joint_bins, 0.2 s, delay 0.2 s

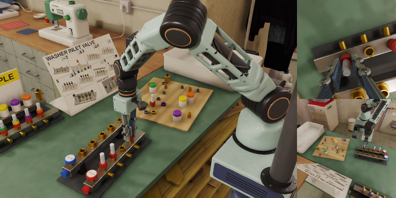R joints -58 44 -53 113 48 48 153, 458 134 82, 0 0 -100, -9 100 0, 24. Torso joints 439. Base. Camera -152 758 765, 54 -66 -52, -78 -63 -1

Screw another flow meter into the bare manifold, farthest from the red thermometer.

127 128 127 128 127 129 130 68 128 128 128 128
